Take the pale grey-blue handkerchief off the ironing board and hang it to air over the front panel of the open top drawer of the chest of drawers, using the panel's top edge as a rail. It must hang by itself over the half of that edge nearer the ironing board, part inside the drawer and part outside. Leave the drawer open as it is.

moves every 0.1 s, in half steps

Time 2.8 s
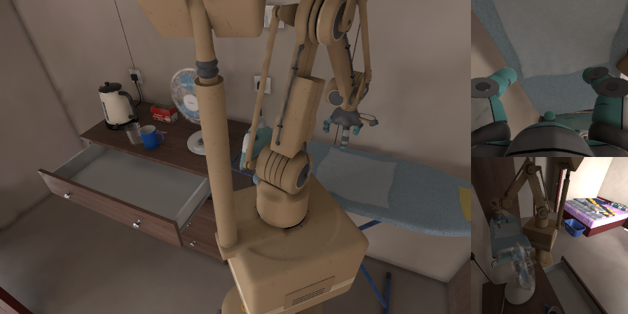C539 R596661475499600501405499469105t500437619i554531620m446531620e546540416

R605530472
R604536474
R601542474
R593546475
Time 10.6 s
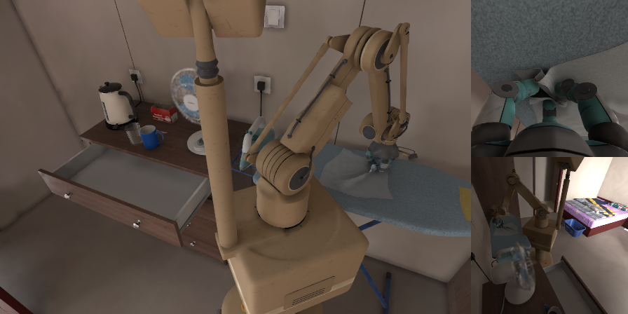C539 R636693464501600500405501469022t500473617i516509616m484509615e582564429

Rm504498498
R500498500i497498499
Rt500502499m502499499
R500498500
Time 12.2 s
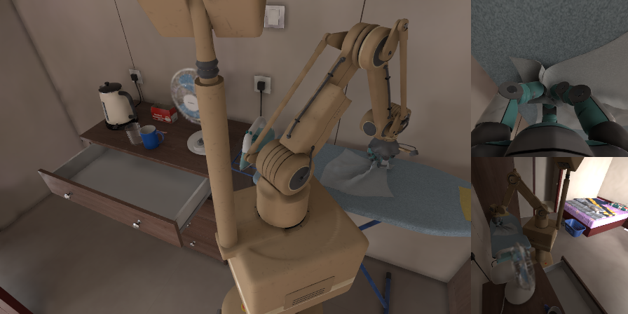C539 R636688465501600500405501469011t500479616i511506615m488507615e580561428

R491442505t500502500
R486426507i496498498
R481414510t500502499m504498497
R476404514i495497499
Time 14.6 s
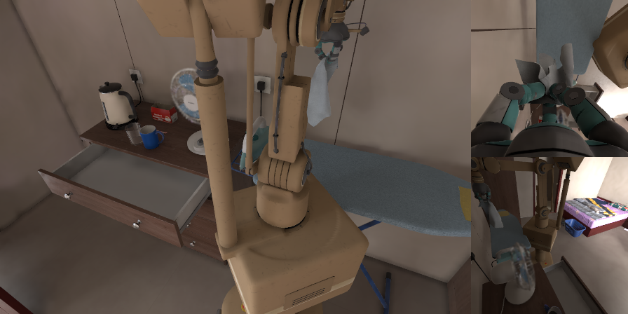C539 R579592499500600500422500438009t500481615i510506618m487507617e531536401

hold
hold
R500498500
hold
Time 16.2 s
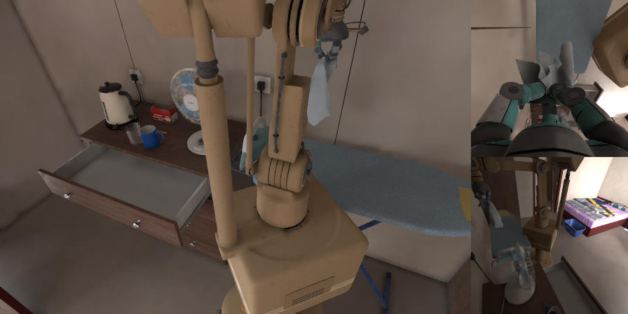C539 R579592499500600500422500438009t500481615i510506618m487507617e531536401

hold
hold
hold
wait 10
R478500498500498500500
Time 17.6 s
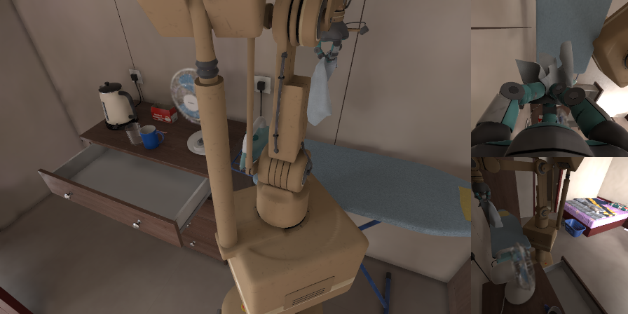C539 R579592499500600500422500438009t500481615i510506618m487507617e531536401

R454500496
R429500496500498500500
R413498496500496500500
R400498496500496500500
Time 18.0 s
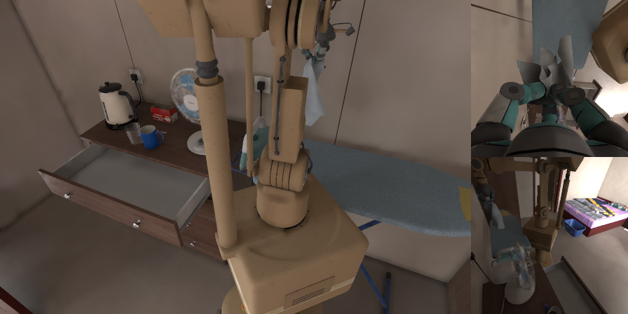C539 R565592498500600500423500436009t500481615i510506618m487507617e528536396

R391500494502494501500
R388500491502494501500
R387500490500494500500
R386500487499494502500
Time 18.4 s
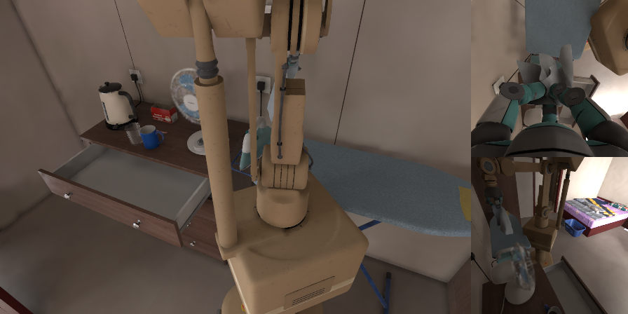C539 R542592496501600500426501433009t500481615i510506618m487507617e526536388

R389500484500492503500
R391500478500492503500
R389502474499492502500
R390504470499492502500
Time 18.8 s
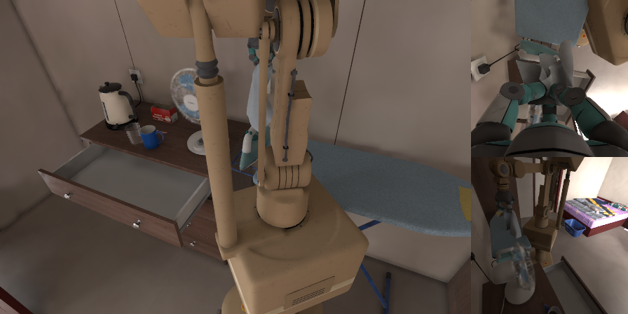C539 R518593492501600500430501429009t500481615i510506618m487507617e528536383

R392504468500492503500
R394504462500490503500
R396504457499490502500
R397508455499492502500
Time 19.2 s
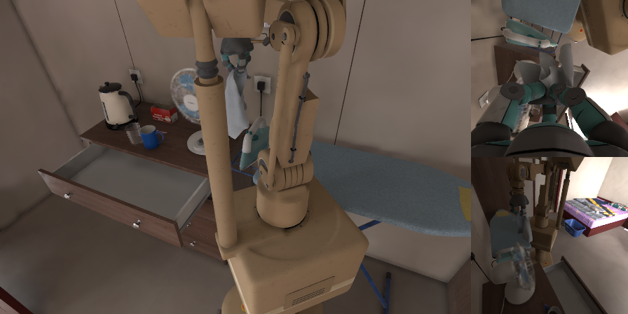C539 R496594484501600500435501424009t500481615i510506618m487507617e531537381

R397512455500492503500
R397516455500490503500
R397520455499490502500
R399524456499492502500
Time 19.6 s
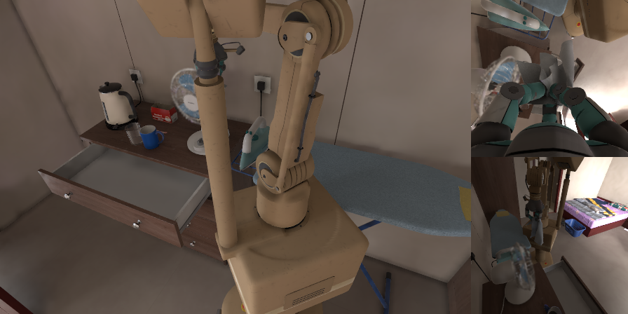C539 R474597474500600501440501420009t500481615i510506618m487507617e534536383

R399530456499492502500
R402534456499490502500
R403538457500490500500
R403542457500492500500
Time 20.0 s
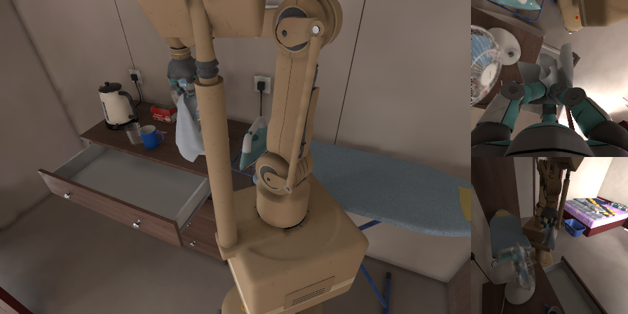C539 R453604465501600501445501416009t500481615i510506618m487507617e531536390

R405544456499492502500
R406546457499492502500
R405546458500492503500
R405546458500492503500
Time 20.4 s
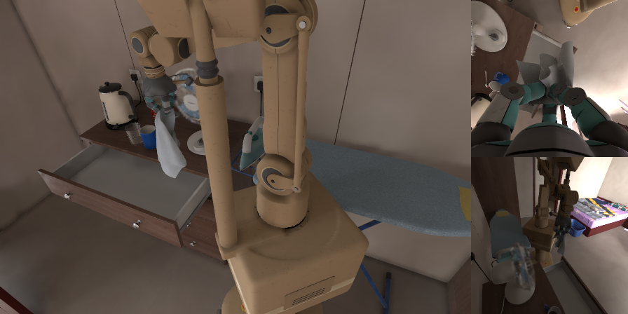C539 R433614455501600501450501413009t500481615i510506618m487507617e521536397

R405546458499492502500
R405546458499494502500
R406548457499494502500
R409546454
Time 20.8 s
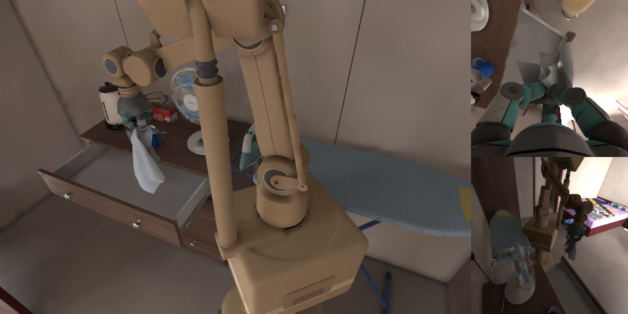C539 R413624446500600501455501411009t500481615i510506618m487507617e507538403

R410544452500496500500
R411544451500496500500
R413544445
R418540436
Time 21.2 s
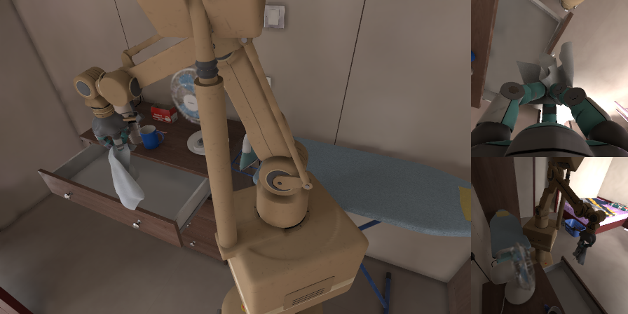C539 R394634435501600501457501410009t500481615i510506618m487507617e491544405

R423538430
R431544426
R441554426
R457572442
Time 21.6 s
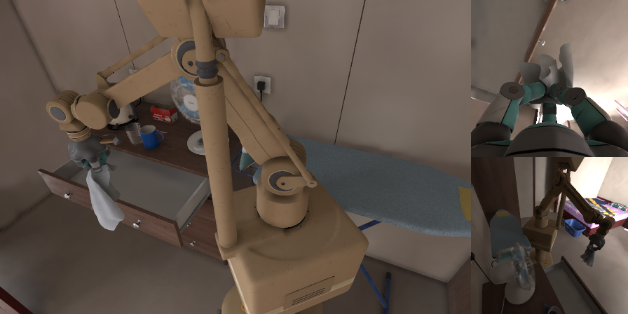C539 R379644419501600501457501410009t500481615i510506618m487507617e477551402

R472592464
R488604490
R499606507
R511606522
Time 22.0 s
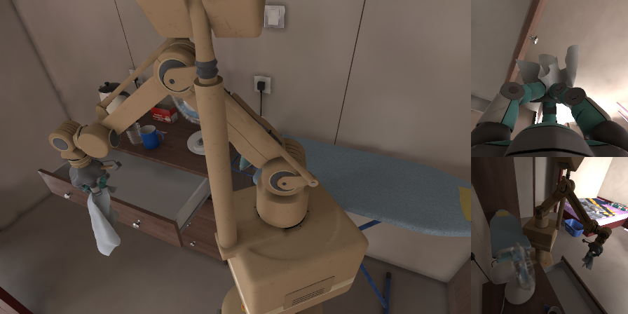C539 R376665415500600501457501410009t500481615i510506618m487507617e466559402

R518602535
R527590553
R532574568
R539556578
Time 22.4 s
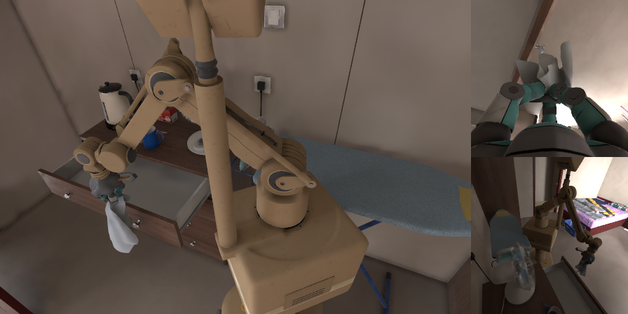C539 R381685426500600500457500410009t500481615i510506618m487507617e460567408

R541542583
R538534577
R532530568
R529528560
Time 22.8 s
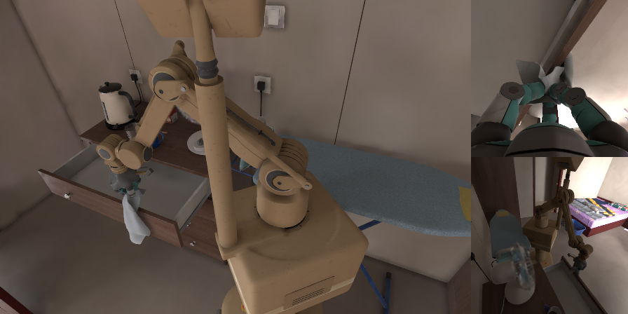C539 R389693442500600500457500410009t500481615i510506618m487507617e459571417

R527528553
R523534547
R521538543
R519546536
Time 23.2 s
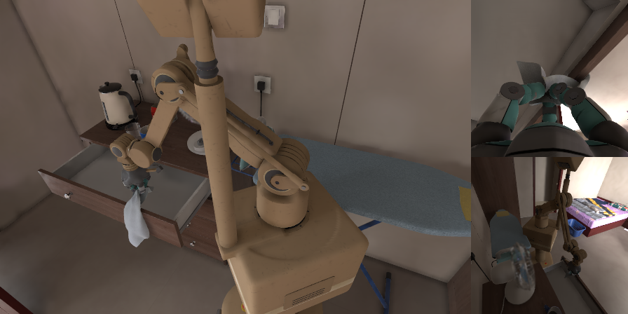C539 R394701453500600500457500410009t500481615i510506618m487507617e458576424

R514552530
R509558520
R506560512
R503558503
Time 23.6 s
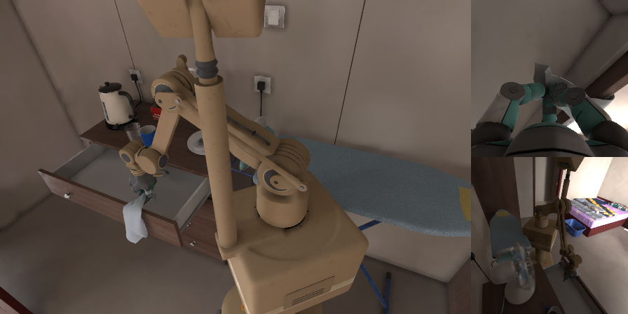C539 R396713458500600500457500410009t500481615i510506618m487507617e454585429

R500552497
R498540496
R498530496
R500516497
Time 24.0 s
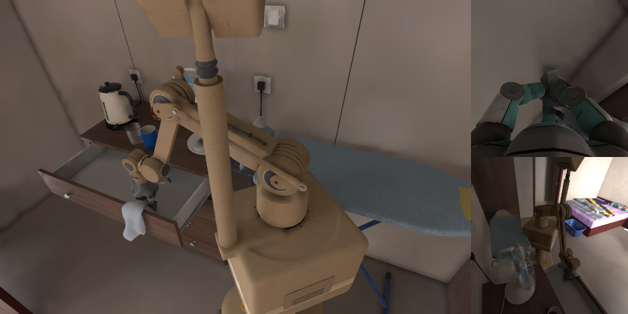C539 R396722457500600501457501410009t500481615i510506618m487507617e451592430

hold
hold
hold
hold
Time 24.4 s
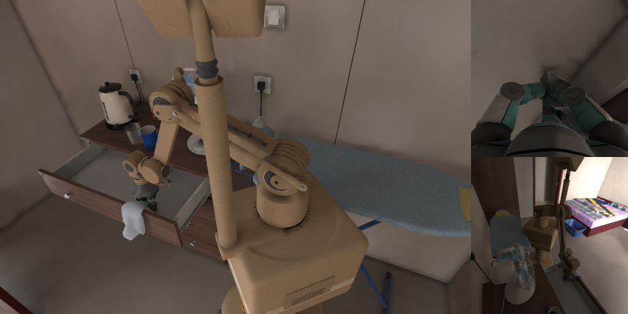C539 R396723457500600501457501410009t500481615i510506618m487507617e451593430

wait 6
Rt500499501i497498497m504498497
R502498501t500490503i508505501m493504501
Rt500480504i522512502m481511503
R500500503t500478503i526515502m476514503
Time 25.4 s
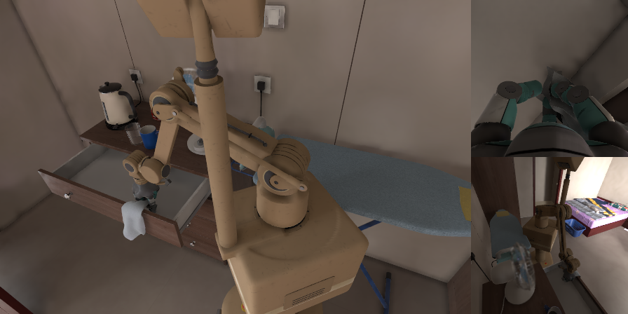C539 R396723457500600501457501410022t500473618i515509618m483510617e451593430

R500500503i522513501
hold
R503498503
R505498507
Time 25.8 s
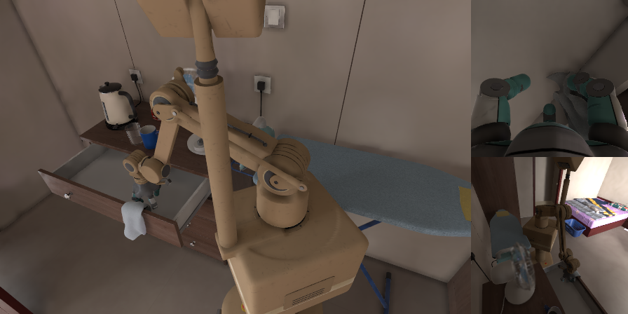C539 R396723458500600501457501410062t500458619i535520620m464521620e451593430

R507490514
R511478522
R517462527
R520448529
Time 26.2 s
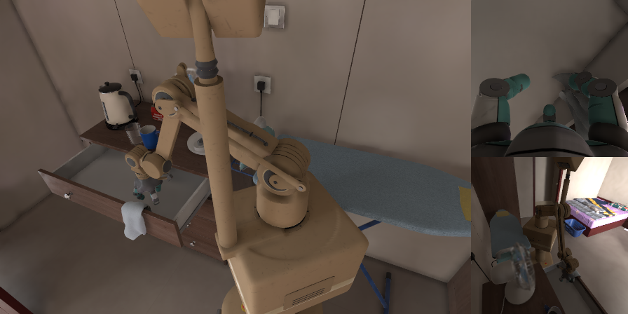C539 R398718462500600501457501410065t500457619i537521620m463521620e454589432

R521428522
R520410514t500498500i502501500m498501500
R520400504t500495500i505503500m495503500
R517398498t500492500i507504500m493504500
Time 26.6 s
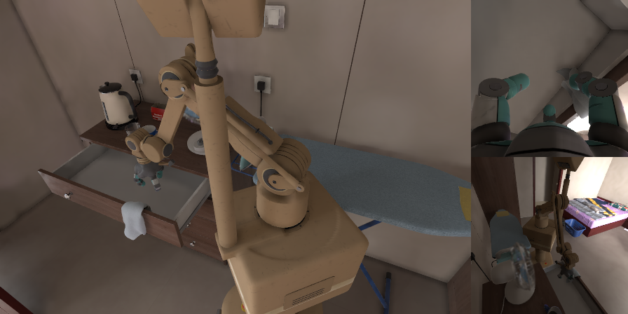C539 R402701465500600501457501410068t500455620i538522620m462522620e462575431

R515402494t500489500i509505500m491505500
R515406494t500488500i510506500m490506500
R514414496t500488500i511506500m489506500
R511424496t500488500i511507500m489507500
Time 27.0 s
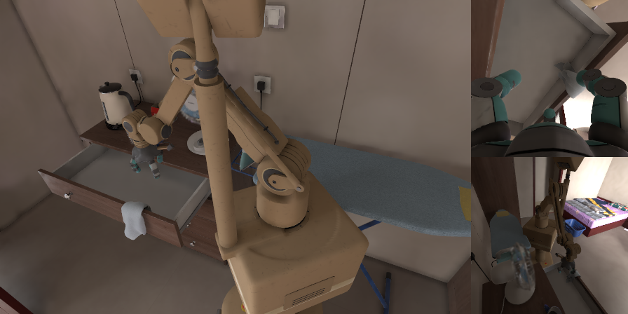C539 R405681464500600501457501410092t500443620i548528620m452528620e473561425

R508438496t500492500
R507450498
R507462498
R504474498
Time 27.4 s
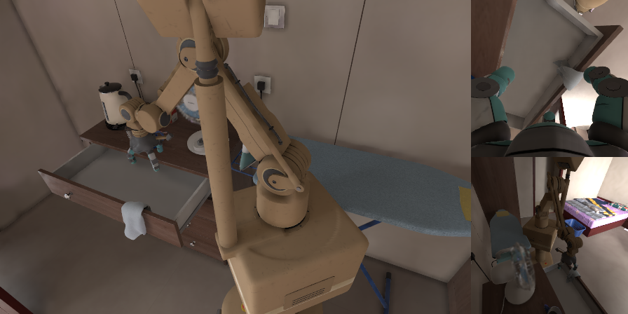C539 R407670464500600501457501410109t500435620i556532620m444532620e479555422

R503486500
hold
hold
hold
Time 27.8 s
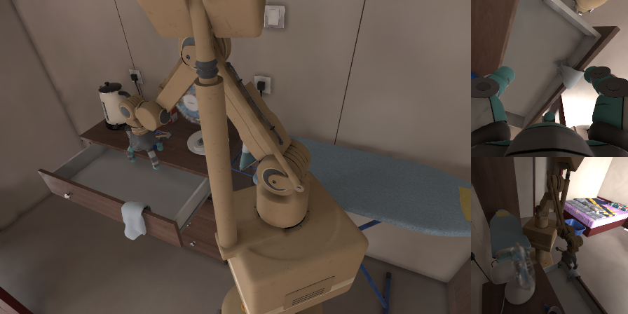C539 R407668464500600501457501410109t500435620i556532620m444532620e480554421

hold
hold
hold
hold
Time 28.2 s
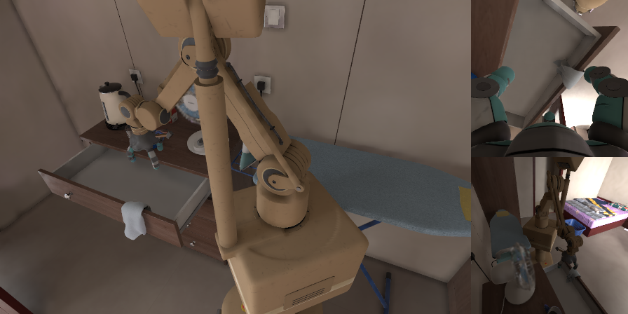C539 R407668464500600501457501410109t500435620i556532620m444532620e480554421

hold
hold
hold
hold
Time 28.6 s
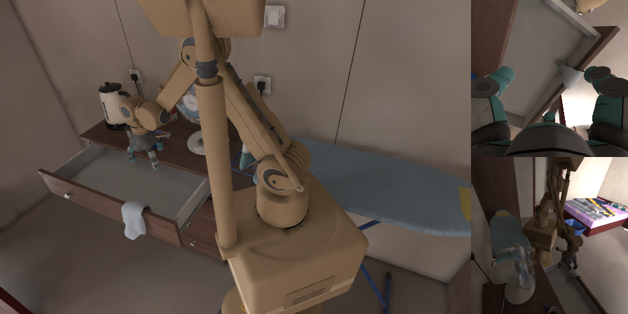C539 R407668464500600501457501410109t500435620i556532620m444532620e480554421

done
